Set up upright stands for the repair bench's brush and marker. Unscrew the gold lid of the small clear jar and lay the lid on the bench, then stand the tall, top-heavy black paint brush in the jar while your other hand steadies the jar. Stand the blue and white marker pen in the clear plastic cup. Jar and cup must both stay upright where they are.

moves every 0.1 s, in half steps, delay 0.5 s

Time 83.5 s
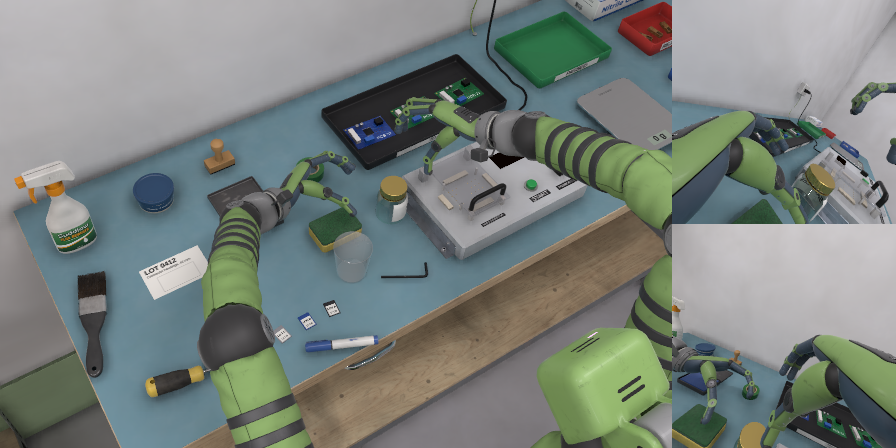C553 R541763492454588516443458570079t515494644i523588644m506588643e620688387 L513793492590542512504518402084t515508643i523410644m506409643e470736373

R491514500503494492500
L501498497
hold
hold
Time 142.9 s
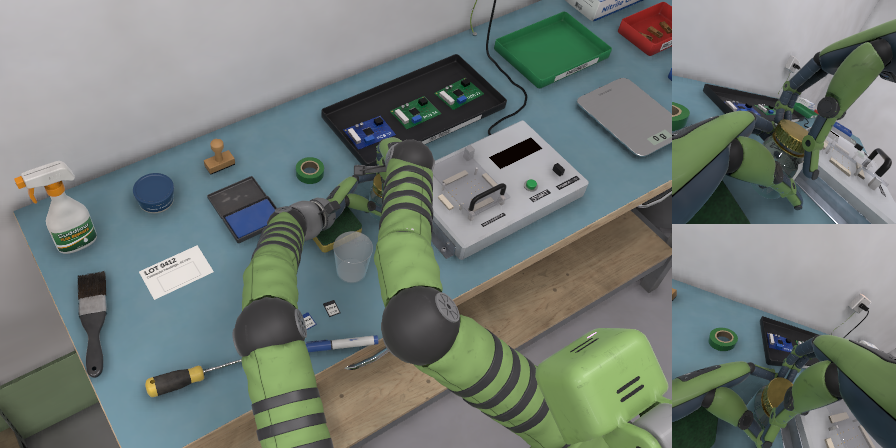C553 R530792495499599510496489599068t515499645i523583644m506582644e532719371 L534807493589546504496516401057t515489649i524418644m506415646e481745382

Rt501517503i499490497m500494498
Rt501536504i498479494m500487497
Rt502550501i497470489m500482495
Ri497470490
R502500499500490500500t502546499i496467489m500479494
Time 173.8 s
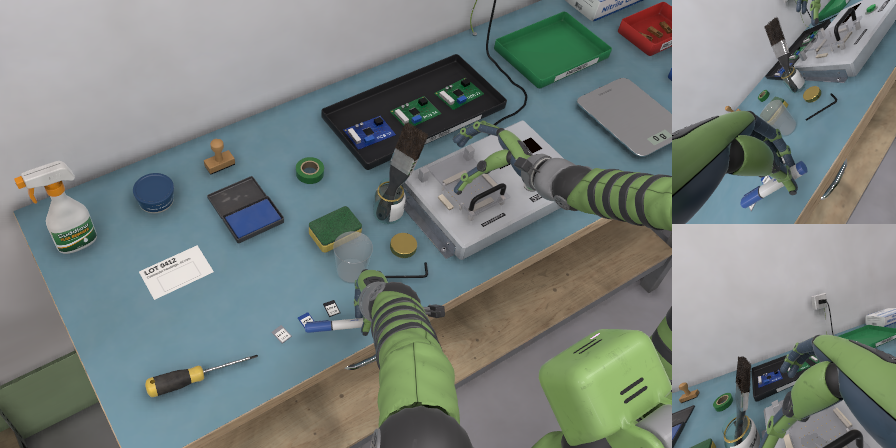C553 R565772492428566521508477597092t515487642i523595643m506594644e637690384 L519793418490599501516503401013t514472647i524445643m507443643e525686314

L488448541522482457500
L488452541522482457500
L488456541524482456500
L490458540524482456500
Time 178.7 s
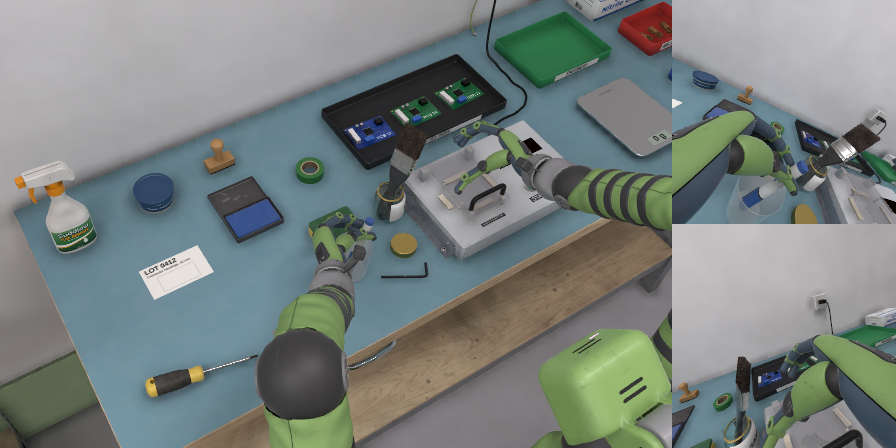C553 R565772492428566521508477597092t515487642i523595643m506594644e638691384 L518787461560548564572503431016t515474647i524442644m506442644e494695341

hold
hold
hold
hold
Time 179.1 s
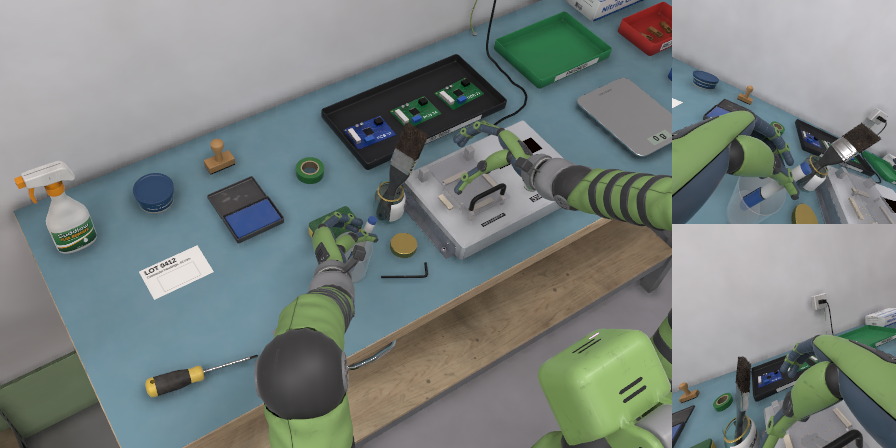C553 R565772492428566521508477597092t515487642i523595643m506594644e638691384 L518787460560548564572503431029t515480647i524436644m506436643e494695341

L488482483
L472466469
L455446450
L446434439
L440424431
L434422429
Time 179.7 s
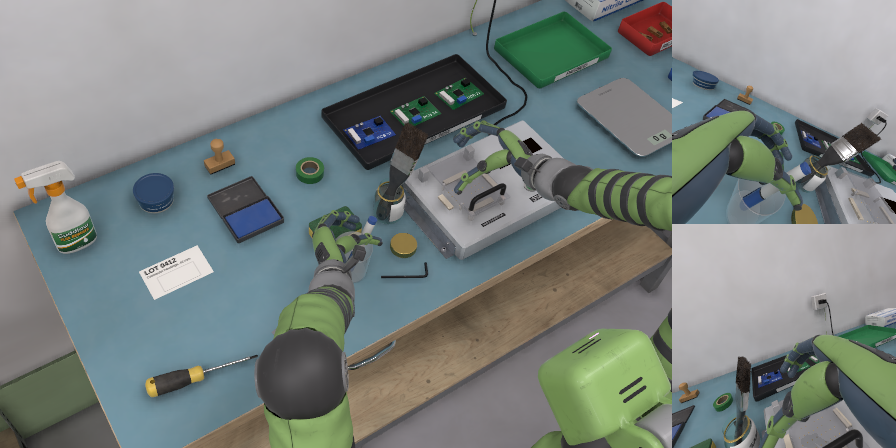C553 R565772492428566521508477597092t515487642i523595643m506594644e638691384 L518787461560548564572503431045t515489647i524429644m506429644e494695341

L430422424
L429424422
L436434428
L447448443
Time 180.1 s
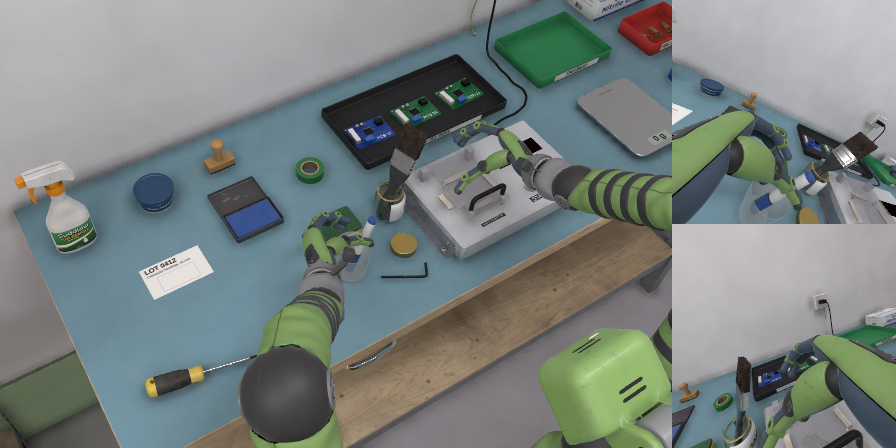C553 R565772492427566521508477597092t515487642i523595643m506594644e638691384 L512780455560548564572503431045t515489647i524429644m506429644e489692331

L468468464
hold
hold
hold
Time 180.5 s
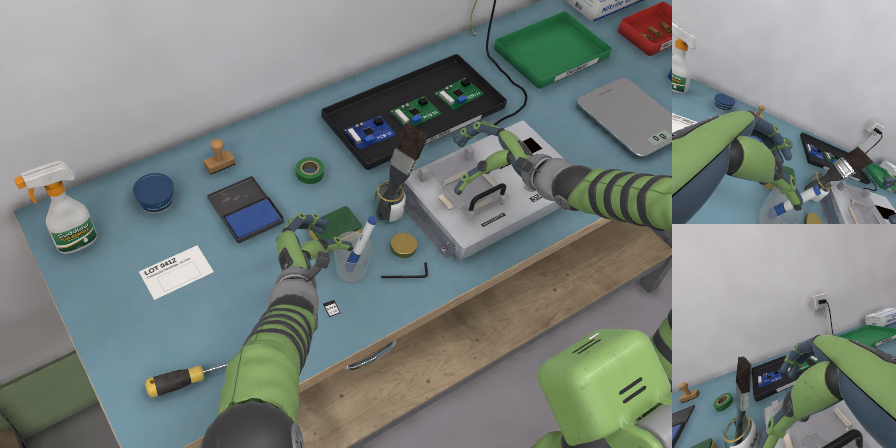C553 R565772492427565521508477597092t515487642i523595643m506594644e638691384 L502768443560548564572503431045t515489647i524429644m506429644e482688313

hold
L500498496
hold
hold
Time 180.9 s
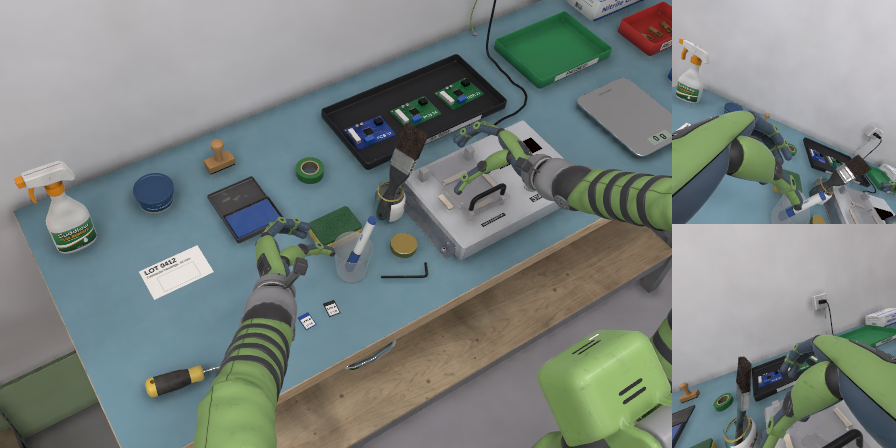C553 R565772492428566521508477597092t515487642i523595643m506594644e638691384 L495762436560548564572503431045t515489647i524429644m506429644e478687301

hold
hold
hold
hold
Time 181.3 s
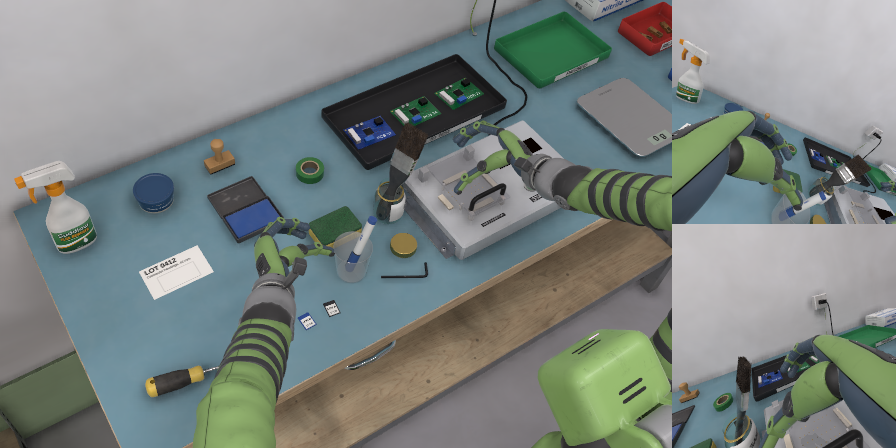C553 R565772492428566521508477597092t515487642i523595643m506594644e638691384 L495761436560548564572503431045t515489647i524429644m506429644e478687301

hold
hold
hold
hold
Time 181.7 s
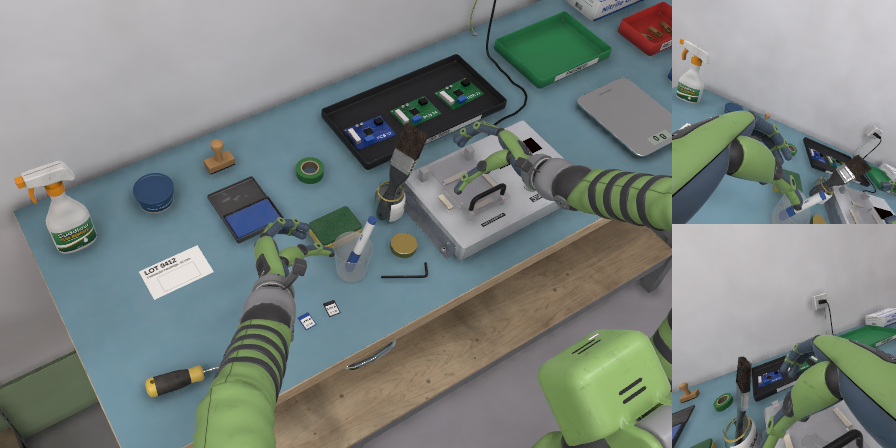C553 R565772492428566521508477597092t515487642i523595643m506594644e638691384 L495761436560548564572503431045t515489647i524429644m506429644e478687301

done
